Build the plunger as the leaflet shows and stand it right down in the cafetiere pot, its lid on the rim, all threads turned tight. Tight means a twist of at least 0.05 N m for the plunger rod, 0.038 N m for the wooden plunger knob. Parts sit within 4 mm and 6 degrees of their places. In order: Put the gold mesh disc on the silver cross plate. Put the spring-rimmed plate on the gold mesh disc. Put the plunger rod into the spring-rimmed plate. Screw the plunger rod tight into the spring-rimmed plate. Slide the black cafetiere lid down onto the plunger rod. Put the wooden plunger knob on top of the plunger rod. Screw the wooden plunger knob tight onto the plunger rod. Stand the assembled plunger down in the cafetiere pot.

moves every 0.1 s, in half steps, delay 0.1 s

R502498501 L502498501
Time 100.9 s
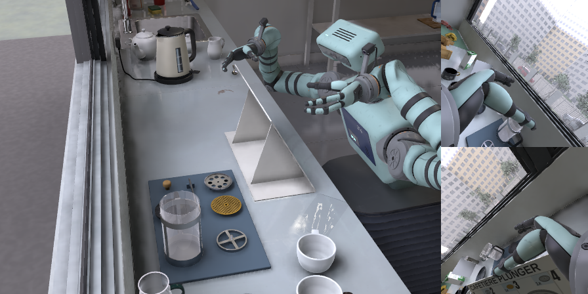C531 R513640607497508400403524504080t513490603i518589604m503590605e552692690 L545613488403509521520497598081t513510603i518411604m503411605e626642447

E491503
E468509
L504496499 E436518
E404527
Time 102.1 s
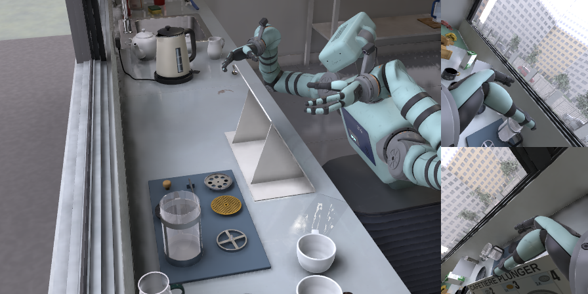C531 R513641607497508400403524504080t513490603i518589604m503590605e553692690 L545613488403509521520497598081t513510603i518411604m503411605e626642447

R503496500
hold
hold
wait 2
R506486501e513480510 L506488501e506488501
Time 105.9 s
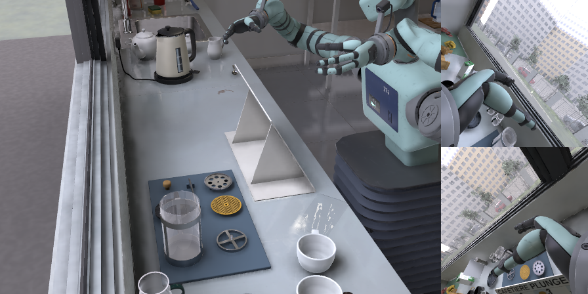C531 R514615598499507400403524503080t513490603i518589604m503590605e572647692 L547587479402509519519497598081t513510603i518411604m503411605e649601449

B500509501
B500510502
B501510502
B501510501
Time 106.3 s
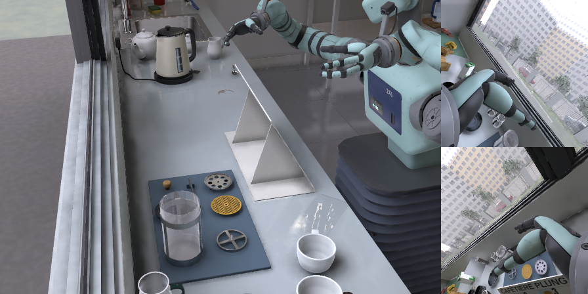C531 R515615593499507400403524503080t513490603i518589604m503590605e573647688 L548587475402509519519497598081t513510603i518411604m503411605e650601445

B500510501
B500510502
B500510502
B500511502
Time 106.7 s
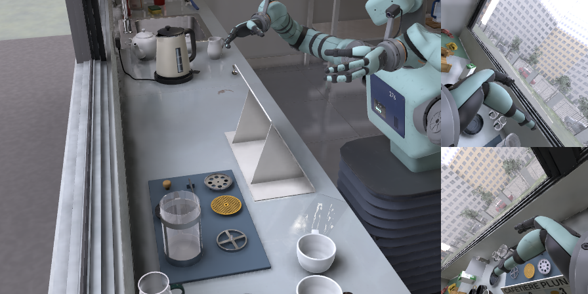C531 R515615588500507400403524502080t513490603i518589604m503590605e573647683 L549587470402509519518497598081t513510603i518411604m503411605e651601441

B501511502
B501510502
B500510501
B500510501
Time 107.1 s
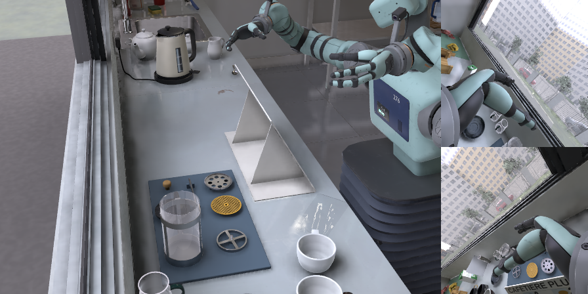C531 R516615583500508400403524502080t513490603i518589604m503590605e573647678 L551587465402509518518497598081t513510603i518411604m503411605e653601436

B500509502
B500508502
B500508501
B501508501
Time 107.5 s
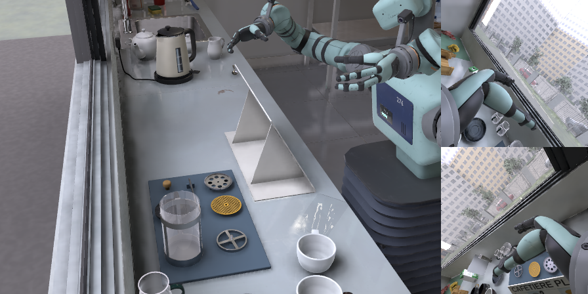C531 R517615578501508400403524501080t513490603i518589604m503590605e573647674 L552587461402509518517497598081t513510603i518411604m503411605e654601432

B501507501
B500506501
B500506501
B500505501
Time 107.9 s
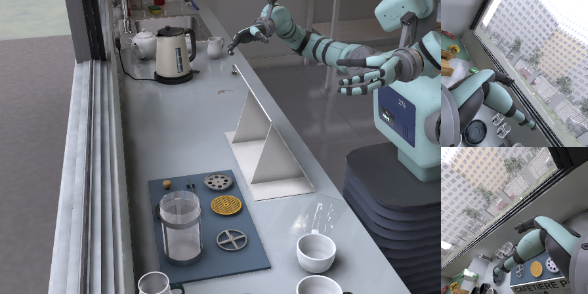C531 R517615575501508400403524501080t513490603i518589604m503590605e573647670 L553587457402509517517497598081t513510603i518411604m503411605e655601429

B500504501
hold
B500502500
hold
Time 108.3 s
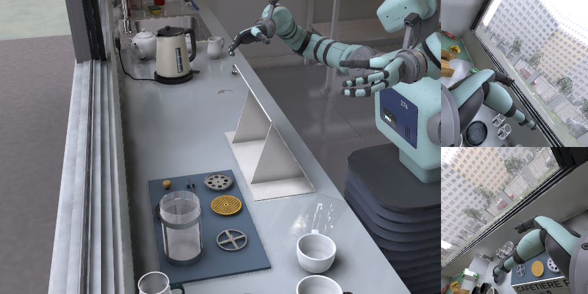C531 R517615573501508400403524501080t513490603i518589604m503590605e573647668 L553587455402509517517497599081t513510603i518411604m503411605e656601428

hold
hold
hold
hold
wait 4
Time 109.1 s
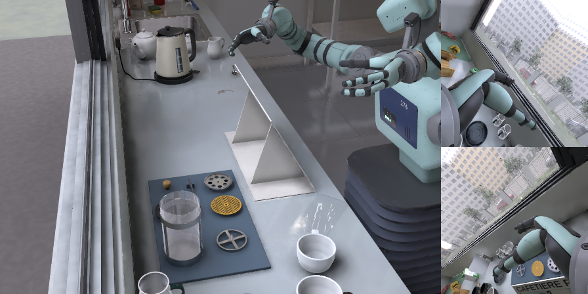C531 R517615573501507400403524501080t513490603i518589604m503590605e574647668 L553587455402509517517497599081t513510603i518411604m503411605e656601427

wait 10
E507501
E529506
E561513
E592520
E611525
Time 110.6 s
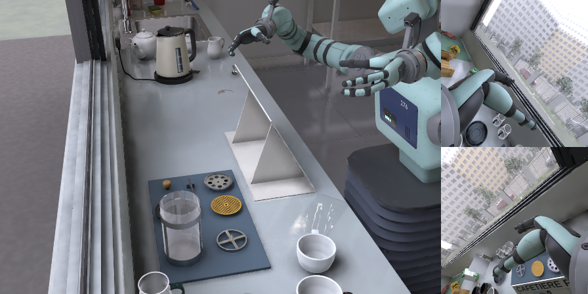C531 R517615573501507400403524501080t513490603i518589604m503590605e574647668 L553587455402509517517497599081t513510603i518411604m503411605e656601427

E612525
E595521
E562514
hold
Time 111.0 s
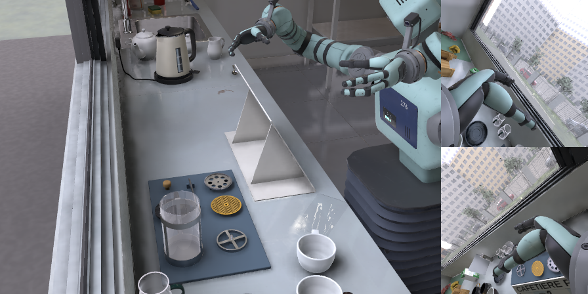C531 R517615573501507400403524501080t513490603i518589604m503590605e574647668 L553587455402509517517497599081t513510603i518411604m503411605e656601427

hold
hold
hold
hold
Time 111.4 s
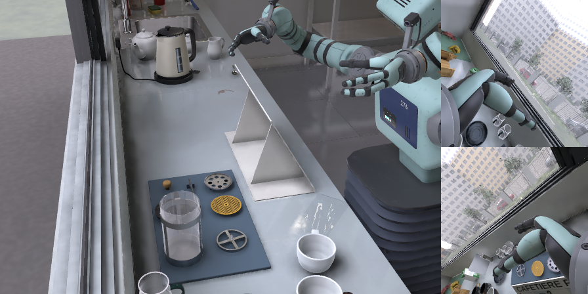C531 R517615573501507400403524501080t513490603i518589604m503590605e574647668 L553587455402509517517497599081t513510603i518411604m503411605e656601427

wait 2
E511503
E533511
E563522
E594533
E620542
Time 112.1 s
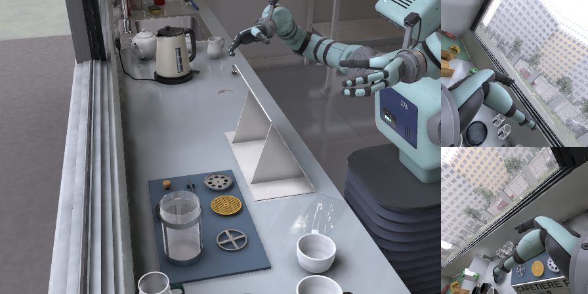C531 R517615573501507400403524501080t513490603i518589604m503590605e574647668 L553587455402509517517497599081t513510603i518411604m503411605e656601427

E640549
E652553
E654554
E648552
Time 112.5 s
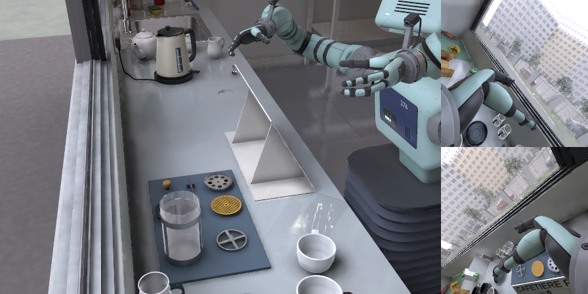C531 R517615573501507400403524501080t513490603i518589604m503590605e574647668 L553587455402509517517497599081t513510603i518411604m503411605e656601427

E632547
E607538
E577527
hold
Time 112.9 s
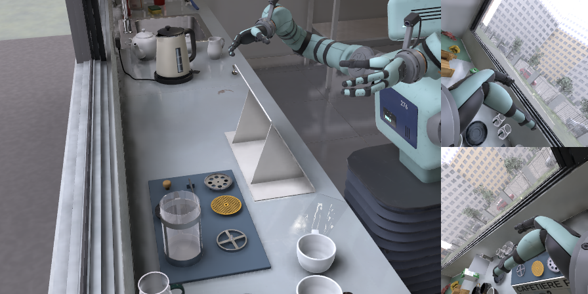C531 R517615573501507400403524501080t513490603i518589604m503590605e574647668 L553587455402509517517497599081t513510603i518411604m503411605e656601427

hold
hold
hold
hold
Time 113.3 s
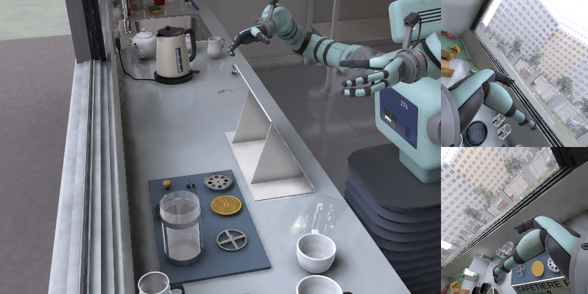C531 R517615573501507400403524501080t513490603i518589604m503590605e574647668 L553587455402509517517497599081t513510603i518411604m503411605e656601427

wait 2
E498499
E484494
E459485
E428473
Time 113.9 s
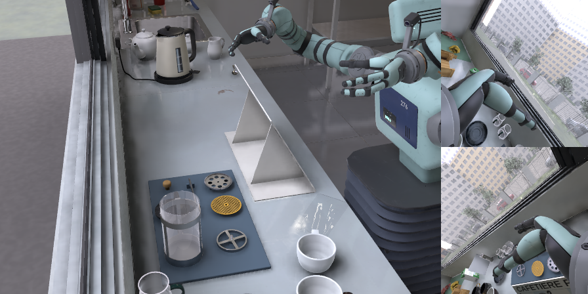C531 R517615573501507400403524501080t513490603i518589604m503590605e574647668 L553587455402509517517497599081t513510603i518411604m503411605e656601427

E397461
E373452
E356445
E348443
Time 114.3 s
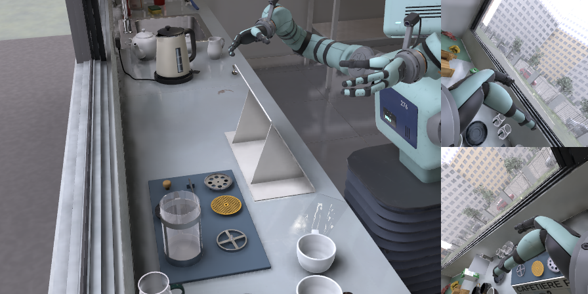C531 R517615573501507400403524501080t513490603i518589604m503590605e574647668 L553587455402509517517497599081t513510603i518411604m503411605e656601427

E350443
E362448
E382455
E410466
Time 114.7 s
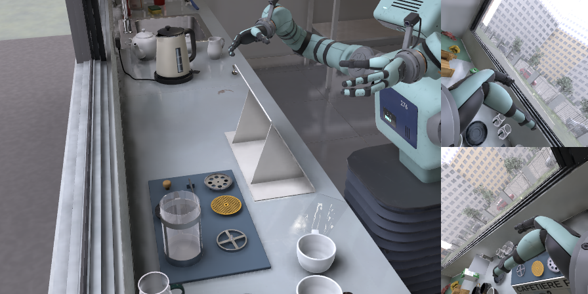C531 R517615573501507400403524501080t513490603i518589604m503590605e574647668 L553587455402509517517497599081t513510603i518411604m503411605e656601427

E443479
hold
hold
hold
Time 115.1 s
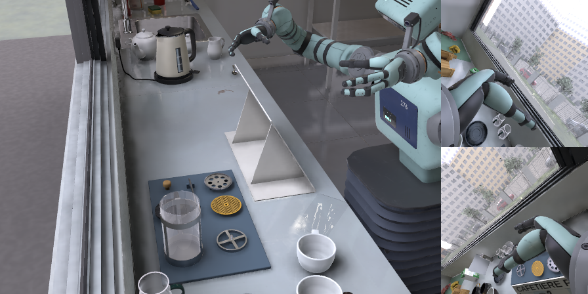C531 R517615573501507400403524501080t513490603i518589604m503590605e574647668 L553587455402509517517497599081t513510603i518411604m503411605e656601427

hold
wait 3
R504496499498500500500
R507492495494498497500
R510484489489494492500e494500497
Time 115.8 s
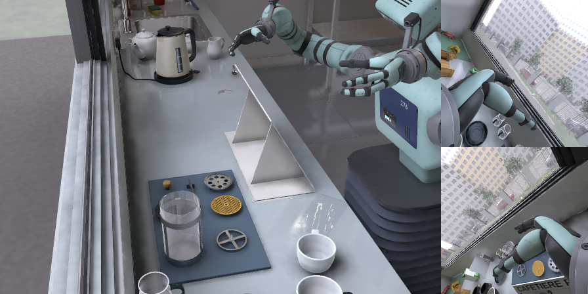C531 R518614573501506400403524500080t513490603i518589604m503590605e573647668 L553587455402509517517497599081t513510603i518411604m503411605e656601427

R514476484479488489500e493498495
R519468478470484484500e489502492
R522458475463482477500e483504490
R524448475457478472500e481500487
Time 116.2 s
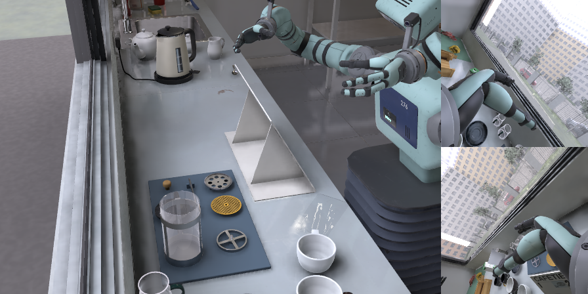C531 R521608568511487401407534486080t513490603i518589604m503590605e572647667 L553587455402509517517497599081t513510603i518411604m503411605e656600427

R524440475450476465500e478502485
R521430479443472456500e474502482
R516424486438468449500e472502480
R507420493435466443500e471502478
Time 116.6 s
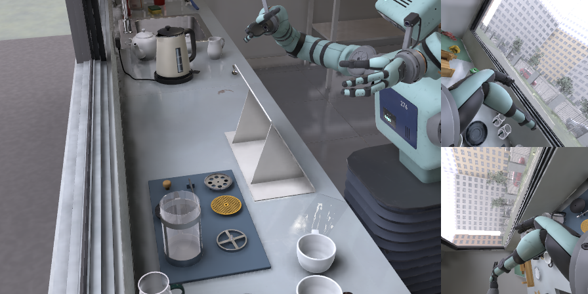C531 R526593564519446418426547452080t513490603i518589604m503590605e567647664 L553587455402509517517497599081t513510603i518411604m503411605e656601427

R496420499432464433500e469496474
R481426504429464424500e467494471
R465436505428464416500e466490469
R447452503429462410500e464486465
